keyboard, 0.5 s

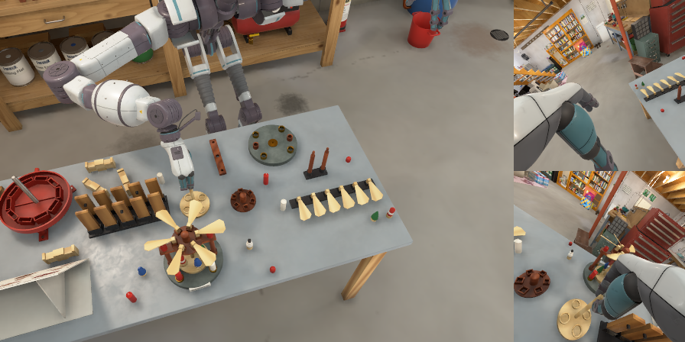R -229 1134 708, 1 100 -4, 26 -4 -96, 0, tips 21 43 154, 24 73 155, 9 55 93. L 554 805 1168, 0 100 0, -42 0 91, 119, tips 21 14 152, 30 -130 154, 6 -130 154. Base. Camera 1299, 0 83 55, 100 0 0

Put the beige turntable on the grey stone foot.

R> d13 r21 w13 q3 thumb 1 6 -2 index 1 -6 -2 middle 0 -1 -7
